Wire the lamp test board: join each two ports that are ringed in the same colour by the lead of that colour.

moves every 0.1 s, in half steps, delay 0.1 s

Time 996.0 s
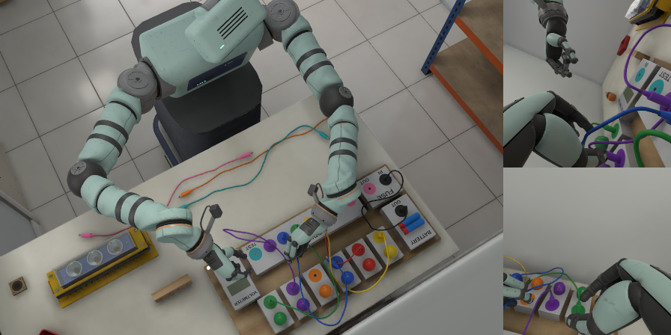C567 R498789313559578521534500406010t513523605i513555605m506536563e403779362 L527806321486584447573545552014t513479604i513443605m505463562e556798425

hold
hold
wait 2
L501496508
R503496506500498500500 L502496510
L501496508
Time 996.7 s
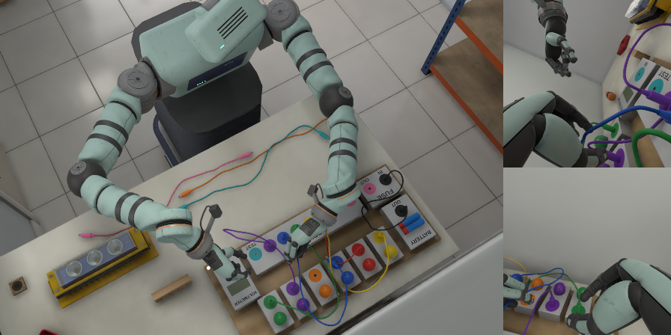C567 R498789313559578521534500406010t513523605i513555605m506536563e403779362 L527807320486583447573545552014t513479604i513443605m505463562e556798425

R501496504500500500500
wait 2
Lt500496500i500504500
hold
Li500504500
Lt500497500i500504500
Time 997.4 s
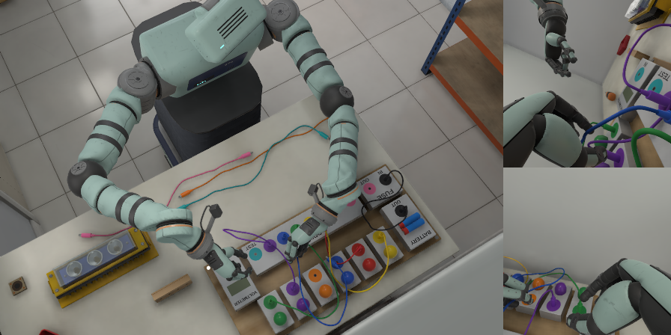C567 R498789313559578522535500406010t513523605i513555605m506536563e403780362 L527807321486583447573545552010t513476604i513445605m505463562e557798425

Li500504500
Lt500497500i500505500
Li501505500
Lt500497500i501505500
Lt500497501i501505500
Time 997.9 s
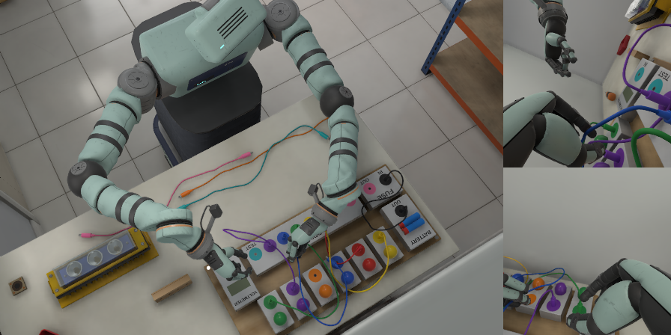C567 R498789313559578522535500406010t513523605i513555605m506536563e403780362 L527807321486583447573545552003t513473604i513451605m505463562e557798425

Li500505500
Lt499496500
Lt499494500
L501492506t500494500
L501486508500498500500t500498499i500502499
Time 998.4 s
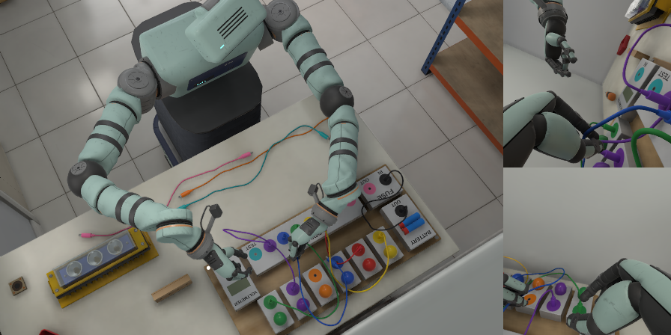C567 R498789313559578522535500406010t513523605i513555605m506536563e403780362 L527807321486583447573545552000t513469605i514457605m505463562e557798425

L504474509500496500500t501494498i501507498m500500499
L506462511500494502500t501495498i501506498m500500498
L506454513500492502500t501494498i502508497m500500497
L507450515502492502500t501489496i502512495e507470505
Re506498499 L509448515503490504500t501487495i502513494m500500497e507466507
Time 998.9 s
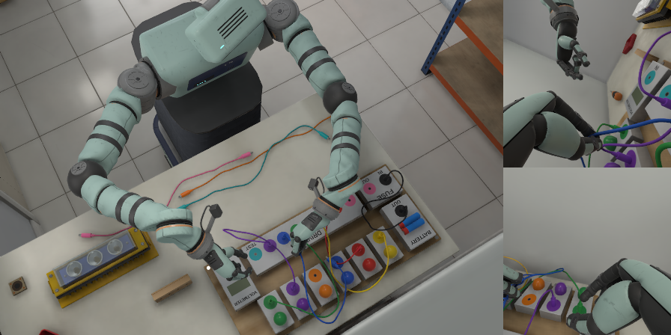C567 R498789313559578522535500406010t513523605i513555605m506536563e403780362 L528799322488584447570545555000t513466605i515459605m505463560e559794426

L511448514501490504500
L511446516500490502500m500500497
L511444518502488502500
L511442518503486504500i501511495m500500498
L512444520501486504500m500500498
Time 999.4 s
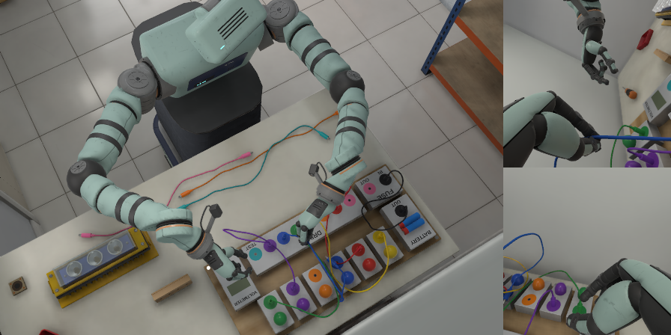C567 R498788313559578522535500406010t513523605i513555605m506536563e403779362 L531787325491584447564546562000t511466604i515460604m505463556e562785429

L512444520503486504500m500500498
L514440522503486504500m500500498
L514440522503486504500m500499498
L515442524503484504500
L515442524503482504500
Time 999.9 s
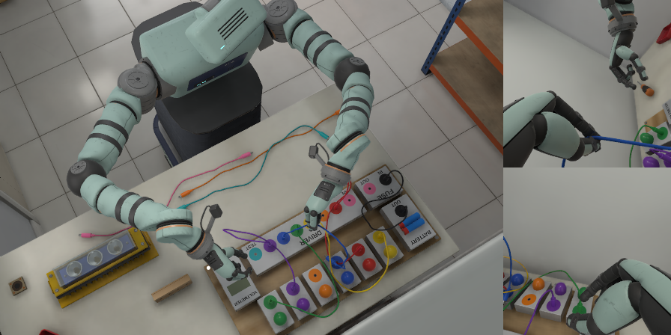C567 R498789313559578522535500406010t513523605i513555605m506536563e403779362 L535772329495585448553546571000t510465604i516461604m505463553e564776433

L516442523503482504500
L517442525503482504500
L518438529503482506500e491460516
L520436531501480506500
L520432533501480504500
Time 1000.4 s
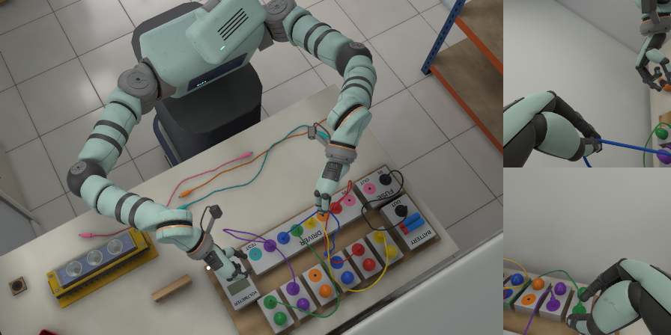C567 R498789313559578522535500406010t513523605i513555605m506536563e403779362 L539757335501587451537545581000t512468605i516461604m505462552e563765437

L518434533501484504500
R500492510 L515430536501488504500
L510436533498492502500t495474493i501506497
L507448529t492472492
hold
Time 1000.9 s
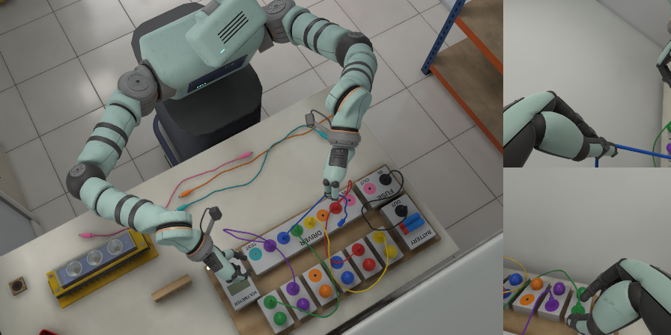C567 R498789312559578522535500406010t513523605i513555605m506536563e402778363 L542749338504588453524544586002t524480607i516469601m505462552e563759441

Lt493474492
hold
L501508494
L500514500i502511495
L499508506500500500500
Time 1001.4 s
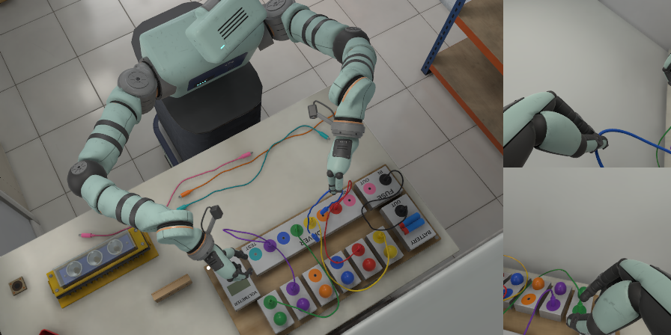C567 R498789312559578522535500406010t513523605i513555605m506536563e403779362 L544744340504588453524545586000t519468606i515462604m505462552e561757440

hold
hold
hold
hold
hold
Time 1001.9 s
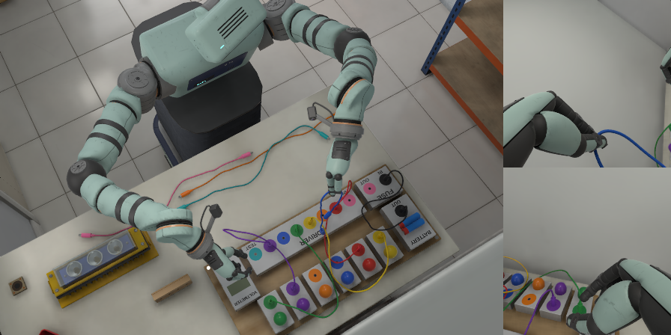C567 R498789313559578522535500406010t513523605i513555605m506536563e403779362 L543746340504588453524545586000t519467605i515461604m505462552e561758440

hold
hold
hold
hold
hold
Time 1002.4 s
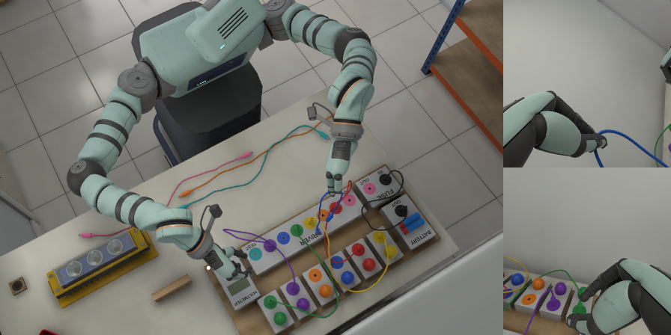C567 R498789313559578522535500406010t513523605i513555605m506536563e403779362 L543746340504588453524545586000t519467605i515461604m505462552e561758440

hold
hold
hold
hold
hold
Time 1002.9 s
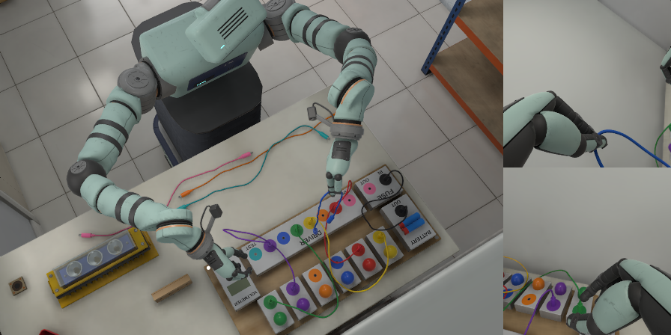C567 R498789313559578522535500406010t513523605i513555605m506536563e403779362 L543746340504588453524545586000t519467605i515461604m505462552e561758440

hold
hold
hold
hold
hold
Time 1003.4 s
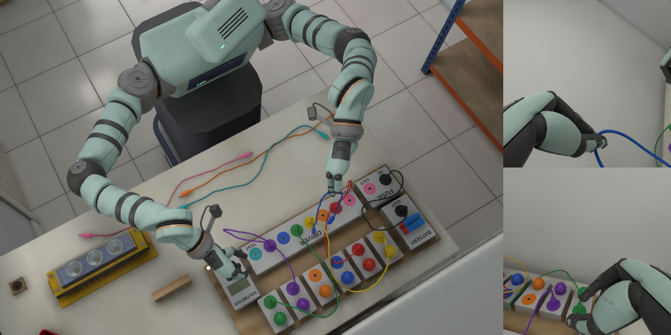C567 R498789313559578522535500406010t513523605i513555605m506536563e403779362 L543746340504588453524545586000t519467605i515461604m505462552e561758440

hold
hold
hold
L501496506
L502492510
L503488516502502498500
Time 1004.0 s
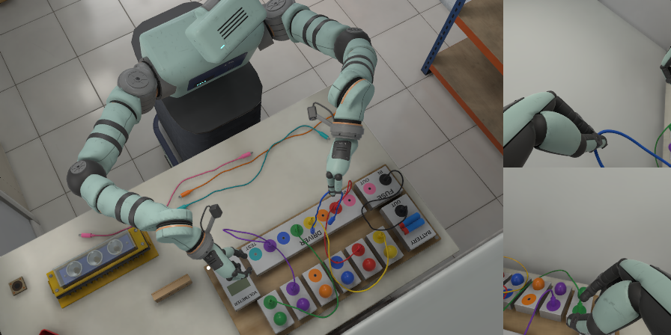C567 R498789313559578522535500406010t513523605i513555605m506536563e403779362 L543746340504588453524545586000t519467605i515461604m505462552e562758440

L504484522503504495500
L507482529503506495500
L508480535503506495500
L511478539505506495500
L514480542507506493500
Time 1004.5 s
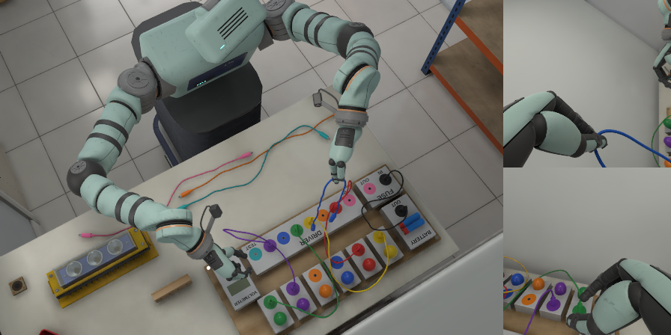C567 R498789313559578522535500406010t513523605i513555605m506536563e403779362 L545742347506589455529541586000t519467605i515461604m505462552e563756443

L515484546507508493500
L515486548507508493500
L515488548507508493500
L515490550507510493500
L517494550507510493500
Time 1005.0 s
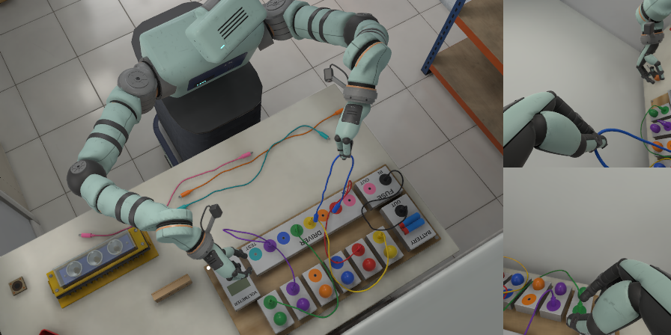C567 R498789313559578522535500406010t513523605i513555605m506536563e403779362 L550739359509591460538533586000t519467605i515461604m505462552e567754448

L517496550509508492500
L518498552509508492500e517496525
L516500552508508490500
L516502552506508491500
L515504550507510493500
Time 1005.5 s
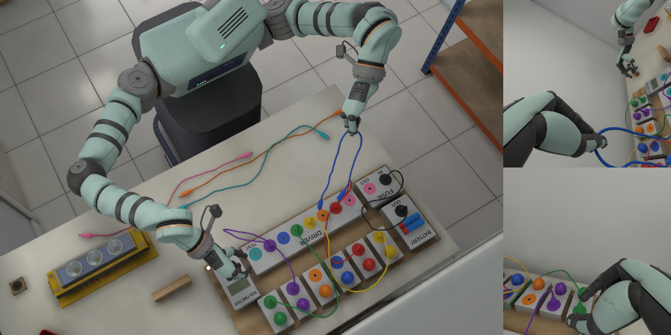C567 R498789313559578522535500406010t513523605i513555605m506536563e403779362 L554739371514593465547525585000t519467605i515461604m505462552e573753456

L517506550509510492500
L517508550509508492500
L517510548507508493500
L515514546507508493500
L512518545509508492500
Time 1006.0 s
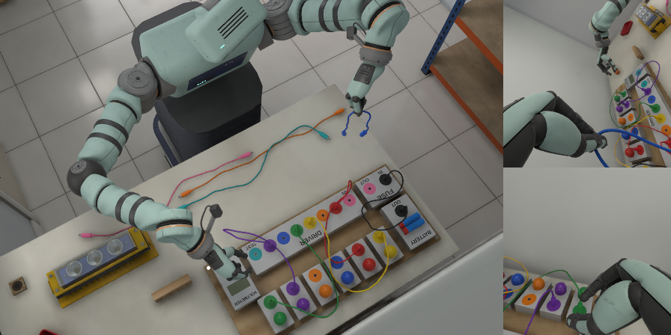C567 R498789313559578522535500406010t513523605i513555605m506536563e403779362 L559742385519594470556515581000t519467605i515461604m505462552e579755464

L512522541507508495500
L510528533505506495500
L509532527505504495500
L504534522504504497500
L501536514504504497500
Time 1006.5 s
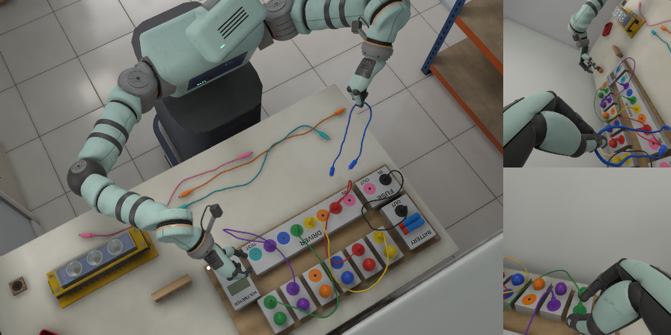C567 R498789313559578522535500406010t513523605i513555605m506536563e403779362 L563750394522594474562507578000t519467605i515461604m505462552e585759472

L498536509
L493536507502502500500
L489534504
L488532500
L483532495
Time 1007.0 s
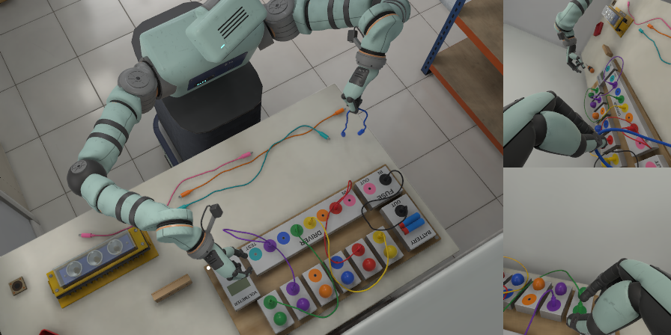C567 R498789313559578522535500406010t513523605i513555605m506536563e403779362 L561761396523594475563506577000t519467605i515461604m505462552e589765476

L480528491
L485516495
hold
hold
hold
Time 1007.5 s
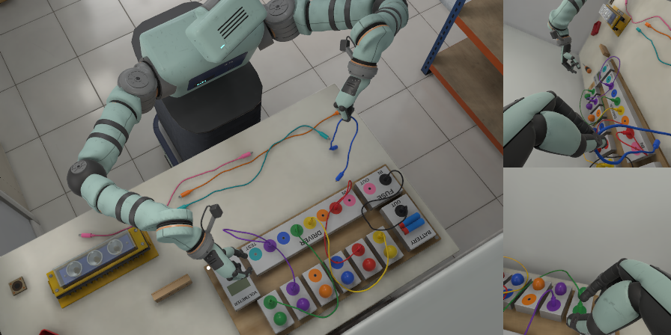C567 R498789313559578522535500406010t513523605i513555605m506536563e403779362 L558767394523594475563506577000t519467605i515461604m505462552e590767476

hold
hold
L500498498
hold
L498496502500500498500
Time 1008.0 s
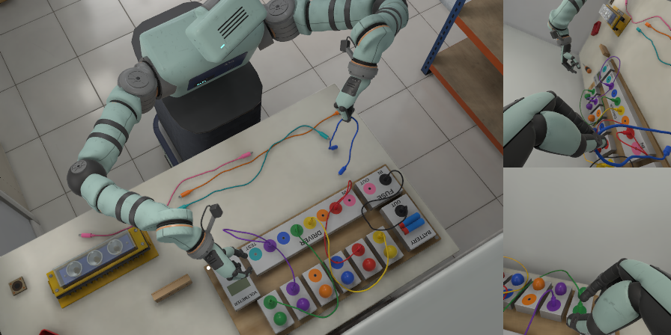C567 R498789313559578522535500406010t513523605i513555605m506536563e403779362 L558767394523594475563506577000t519467605i515461604m505462552e590767476

hold
hold
L487512494
L473526487
L466528482
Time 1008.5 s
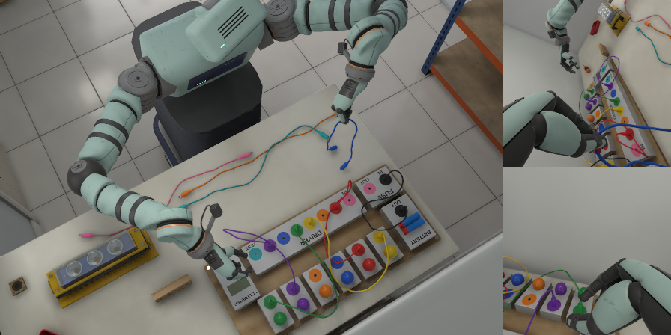C567 R498789313559578522535500406010t513523605i513555605m506536563e403779362 L556769393523594475563505577000t519467605i515461604m505462552e590767475

L462528481
L460530481
L460530479e493506471
L457530477e491502471
L455530478e489508463
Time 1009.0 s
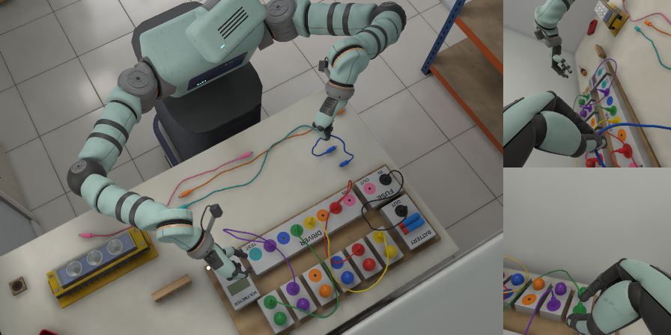C567 R498789313559578522535500406010t513523605i513555605m506536563e403779362 L546778386524594475563505577000t519467605i515461604m505462552e589769469

L455530476e488514457
L453534474e486512458
L451536474
L451538474
L453540476
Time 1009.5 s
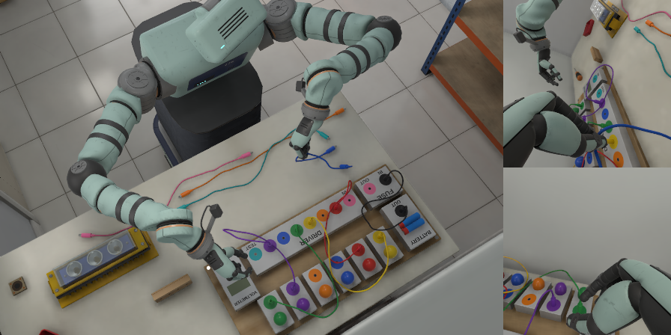C567 R498789313559578522535500406010t513523605i513555605m506536563e403779362 L532788379524594475563505577000t519467605i515461604m505462552e585771459

L453542476
L453546476
L455548476
L457548477
L460548479
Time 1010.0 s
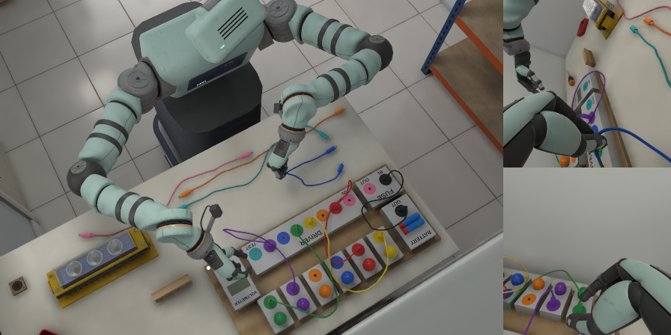C567 R498789313559578522535500406010t513523605i513555605m506536563e403779362 L520802371524594475563505577000t519467605i515461604m505462552e579775448

L462550481
L464550482
L467550484
L471548485
L473544487
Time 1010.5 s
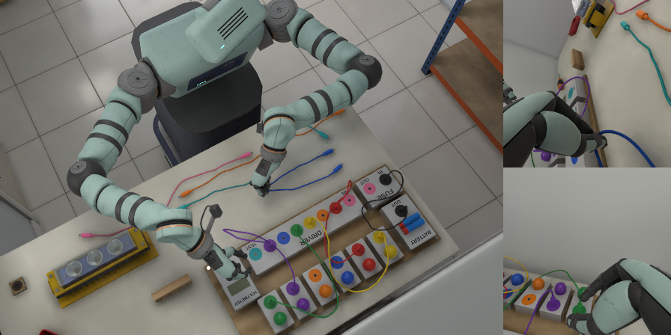C567 R498789313559578522535500406010t513523605i513555605m506536563e403779362 L509816365524594475563505577000t519467605i515461604m505462552e573783438

L474540489
L478540490
L480536491
L485532495
L487528496
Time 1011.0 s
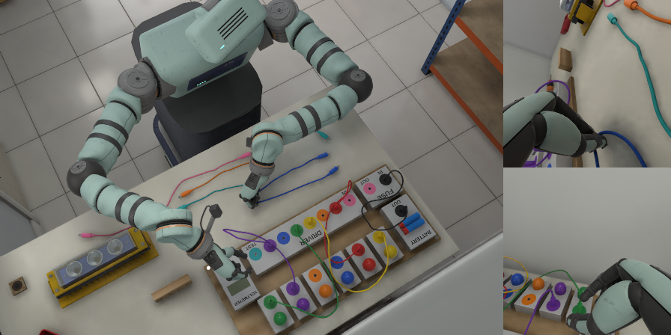C567 R498789313559578522535500406010t513523605i513555605m506536563e403779362 L503828361523594475563505577000t519467605i515461604m505462552e568790433

L489520496
L491518498
L495520497
L497522496
hold
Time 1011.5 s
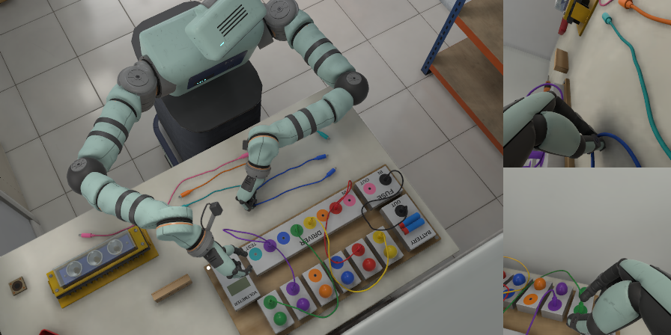C567 R498788314559578522535500406010t513523605i513555605m506536563e403779362 L501831361524594474563505577000t516468606i515461604m505462552e566793431

hold
hold
hold
L500500498500500500500
hold
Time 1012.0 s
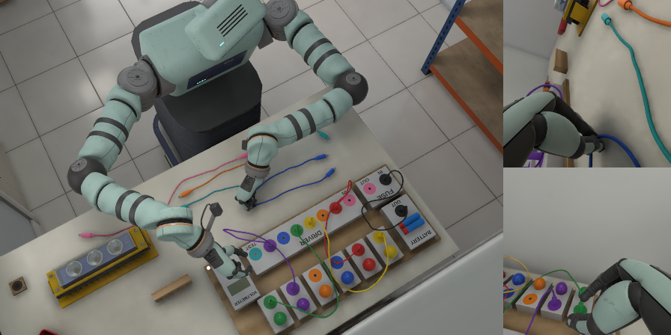C567 R498789314559578522535500406010t513523605i513555605m506536563e404779362 L500831361524594475563504577000t514468606i515461604m505462552e566793431

hold
hold
hold
hold
L500496502500500500500
hold
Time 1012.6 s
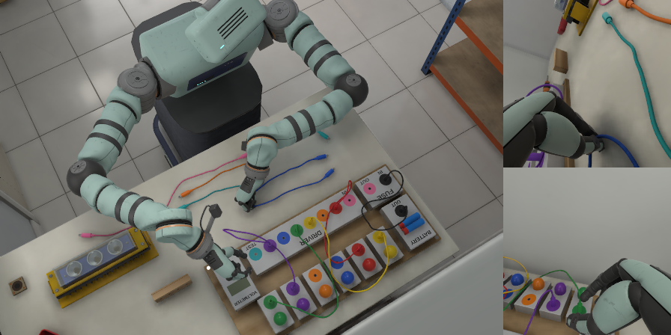C567 R498788313559578522535500406010t513523605i513555605m506536563e403779362 L500831360524594475563504577000t514468605i515461604m505462552e566792431

hold
hold
Lt500485495i502511495m500500501
L501498504t499498498i500497500m500501503
Lt498515499i498478502m500501507
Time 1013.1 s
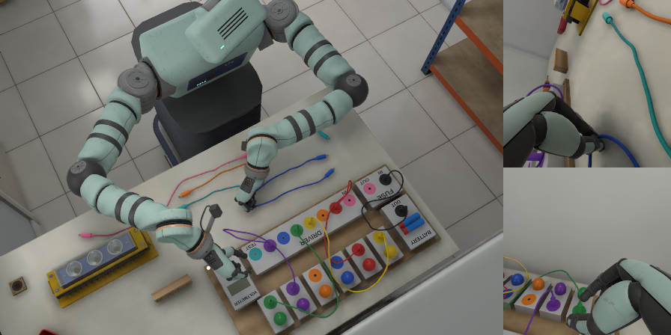C567 R498788313559578522535500406010t513523605i513555605m506536563e403779362 L500831360524594475563504577000t514468606i515461604m505462553e566792431

Lt498524499i498470501m500500506
Lt499523500i499474500
Lm500500502
Lt500505500m500501503
hold
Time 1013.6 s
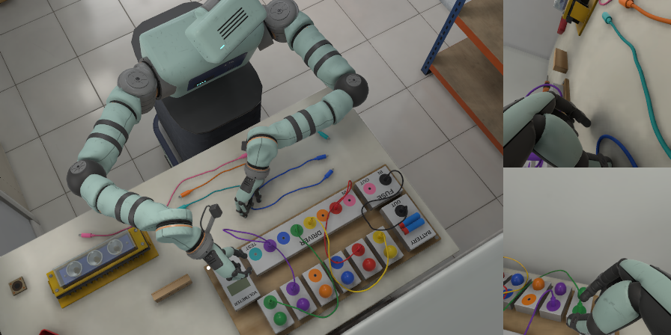C567 R498789313559578522535500406010t513523605i513555605m506536563e403779362 L500831361524594475563504577031t513491605i513431605m505462560e566792431

hold
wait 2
L501504504500500502500
L499500504
L496484509
L492466512
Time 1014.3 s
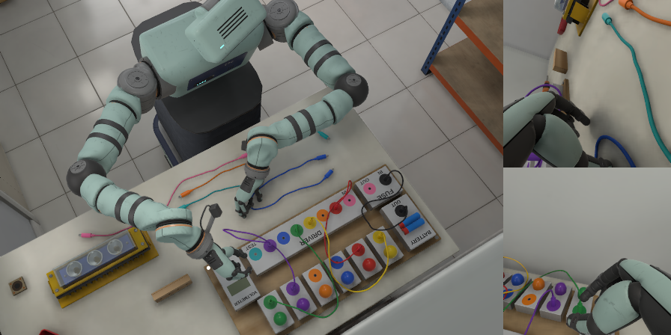C567 R498788313559578522535500406010t513523605i513555605m506536563e403779362 L500831361524594475563504577033t511492605i513429605m505463562e566792431

L490452514
L489452516
L490462514
L496474509
hold
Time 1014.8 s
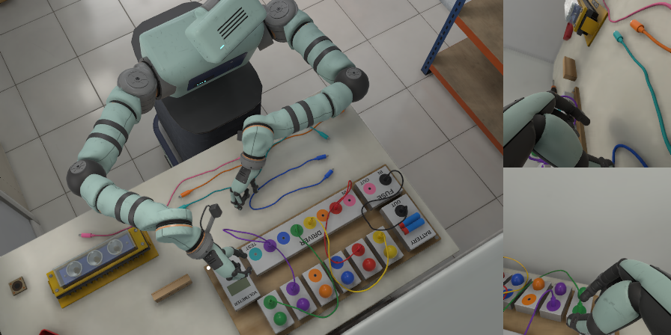C567 R498788313559578522535500406010t513523605i513555605m506536563e403779362 L497821364523594475563505577033t512492605i513429605m505463562e565785431

hold
hold
hold
L501492504500494498500t500496500i499505500
L505490503499488496500t500491499i499511500
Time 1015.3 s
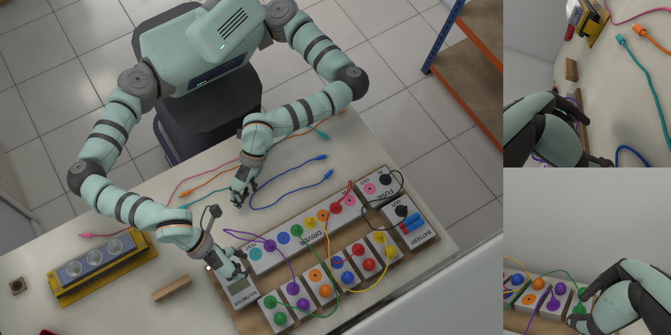C567 R498789313559578522535500406010t513523605i513555605m506536563e403779362 L497820364524594476563504578033t512492605i513429605m505463562e565784431

L513486506501478492500t501489499i500512500
L522484510500470490500t500489500i500510500
L529482515500466488500t500497500i500505500
L537480516502466487500t500498500i500503500
L542480517502466487500t500501500
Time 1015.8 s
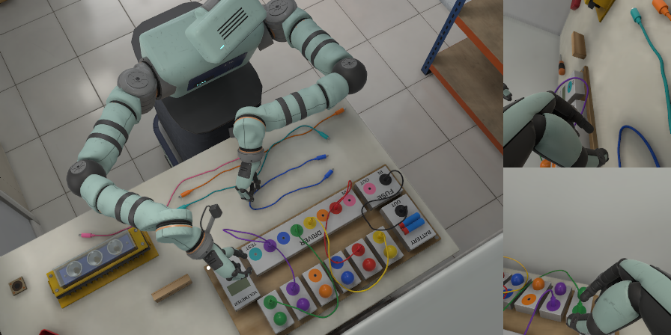C567 R498789313559578522535500406010t513523605i513555605m506536563e403779362 L503816366537591483541500591014t513480604i513443605m505463562e562776431

L544482518500466488500t501496499i501505499m500500499
L546482518500466488500t500499500i500501500m500500501
L548480518502466487500t500498500i500502500m500500501
L550480519501464486500t500495499i500505499m500500499
L551480521501464486500t500499500i500501500m500499500
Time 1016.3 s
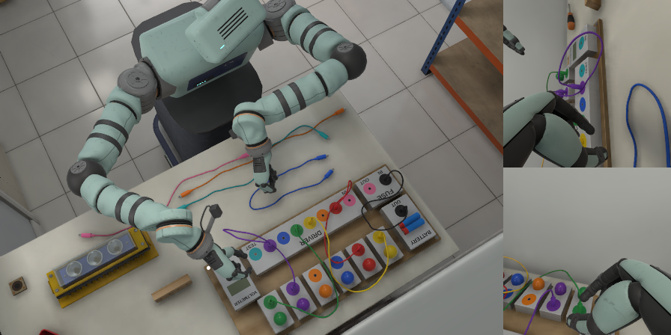C567 R498789313559578522535500406010t513523605i513555605m506536563e403779362 L517811371550586499509496599011t513478604i513446605m505464562e560765435

L553480521502466487500i500497500m500500501
L554482519500466488500m500500501
L554484519500466488500
L553486521502466487500
L550490519502466487500
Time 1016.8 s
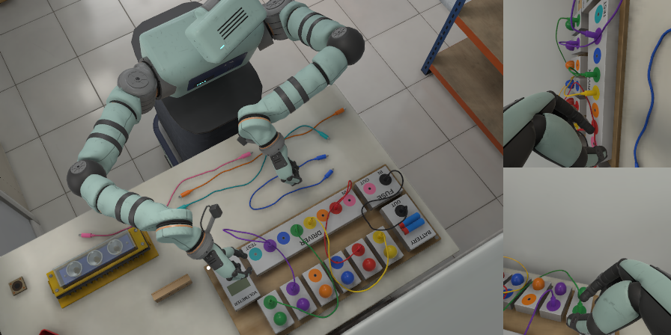C567 R498789313559578522535500406010t513523605i513555605m506536563e403779362 L532807376558580517476496597011t513477604i513444605m505463563e557755439

L550494519502466487500
L550498517501464486500
L548504516499466486500
L544512516500466488500
L539520515502466487500
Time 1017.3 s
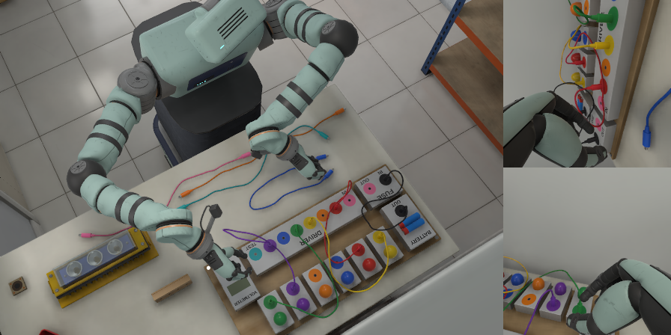C567 R498789313559578522535500406010t513523605i513555605m506536563e403779362 L545807381558573538445500584011t513477604i513444605m505463563e552750440

L533534512502468487500
L526544509500472490500
L516538507499482492500
L505524505499490496500
L501510504
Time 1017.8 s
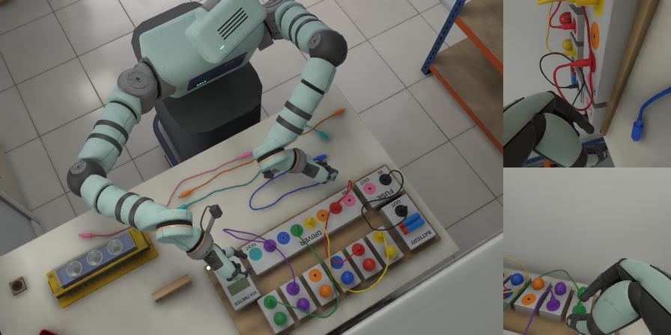C567 R498789313559578522535500406010t513523605i513555605m506536563e403779362 L552817384553567552426506567011t513477604i513444605m505463563e546752435

hold
hold
hold
L500506502e507516493
L500518502500502500500e510524488
L500530502
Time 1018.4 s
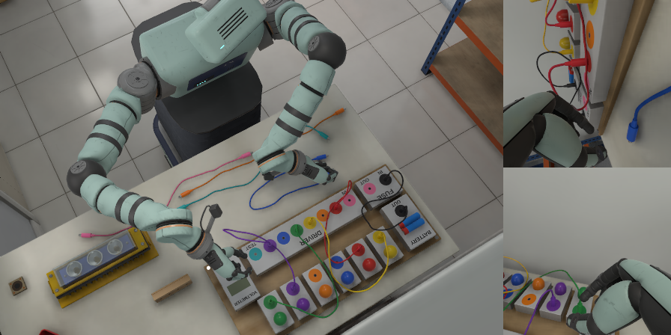C567 R498789313559578522535500406010t513523605i513555605m506536563e403779362 L552818384553567552426506567011t513477604i513444605m505463563e545754434

L501536504500502500500
L501536504
L500530502
L500522502
L501516504
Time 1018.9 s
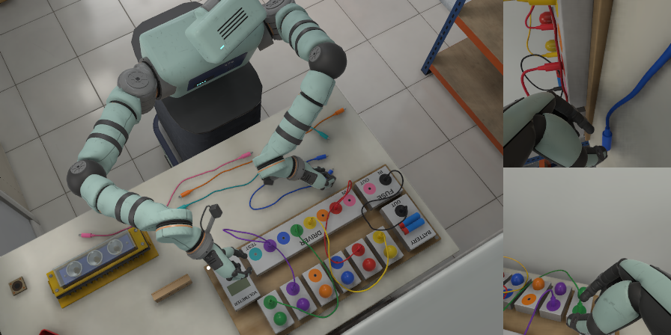C567 R498789313559578522535500406010t513523605i513555605m506536563e403779362 L552829384553567552427506568011t513477604i513444605m505463563e546759431

L501510504
L498506502
hold
L501500504
Lt502499501i500501501
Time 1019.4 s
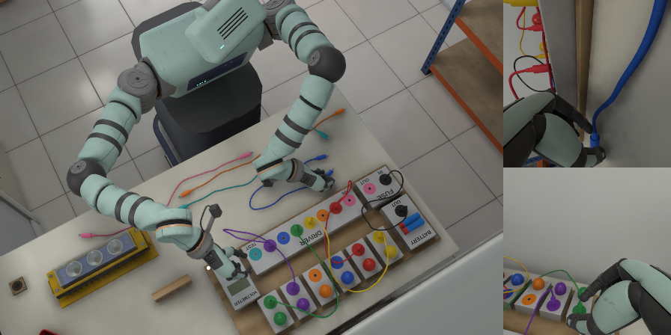C567 R498789313559578522535500406010t513523605i513555605m506536563e403779362 L552832384553567552427506568010t511476604i513444605m505463563e546761429

Lt502496501i500503501
Li500504500
Lt502495500i500507500
Lt502494500i500507500
Lt502494500i501507500
Li501508499
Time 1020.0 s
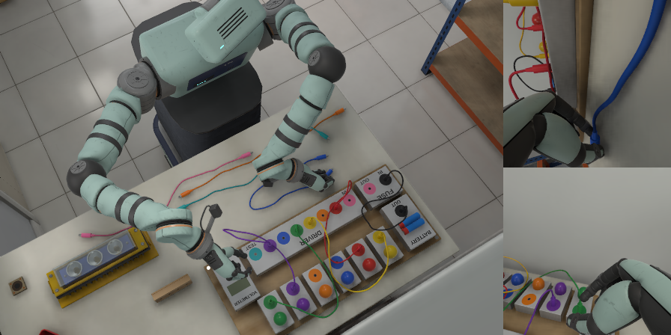C567 R498789313559578522535500406010t513523605i513555605m506536563e403779362 L552832384553567552427506568004t511473605i513449606m505463563e546761429

Lt503491497i502511496m500500499
Lt503483493i503518492m500500497
Lt504477490i504523488
Li505523489m500500497
Lt504479491m500500497
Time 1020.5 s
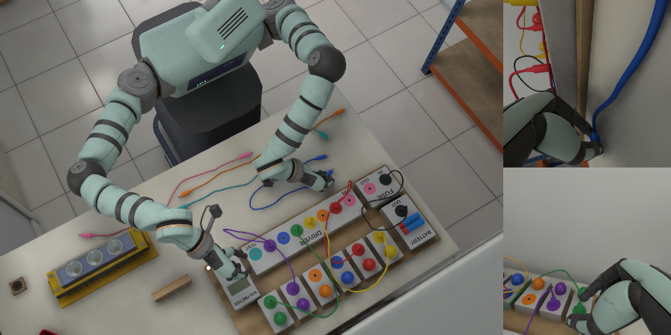C567 R498789313559578522535500406010t513523605i513555605m506536563e403779362 L552832384554567552427506568000t511470604i513452606m505463561e546761430

hold
Lm500500497
hold
L501496504t504481492i504522490m500500497
R503498504 L500486502498500502500t504483493i504520491
L498472500497500505500t503486495i503516494m500500498
